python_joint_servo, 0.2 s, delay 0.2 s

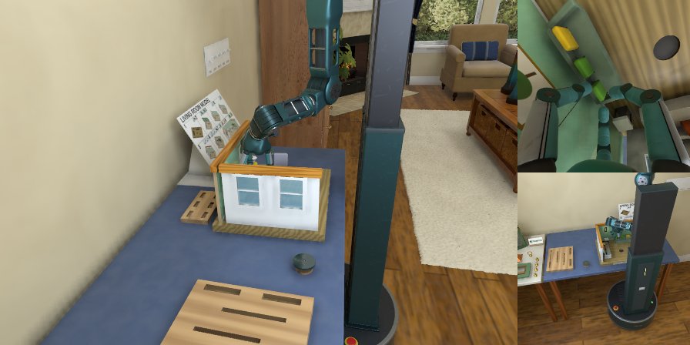R joints -58 -11 101 -49 -108 -68, 280 110 106, 19 -11 -98, -48 86 -19, 36, tips 0 -30 152, 16 9 148, -27 16 152. Torso joints 838. Base. Camera -2 1139 631, 22 -87 -44, -97 -22 -5
arm.servo_j([-1.011, -0.190, 1.770, -0.857, -1.883, -1.185])
arm.gripper.move(0.036)
arm.move_thumb(0.000, -0.030, 0.152)
arm.move_index(0.016, 0.009, 0.148)
arm.move_middle(-0.027, 0.016, 0.152)
torso.move(0.838)
base.move(0.000, 0.000, 0.000)

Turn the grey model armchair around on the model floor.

arm.servo_j([-1.027, -0.202, 1.848, -0.873, -1.939, -1.229])
arm.gripper.move(0.043)
arm.move_thumb(0.000, -0.031, 0.153)
arm.move_index(0.026, 0.015, 0.153)
arm.move_middle(-0.026, 0.015, 0.152)
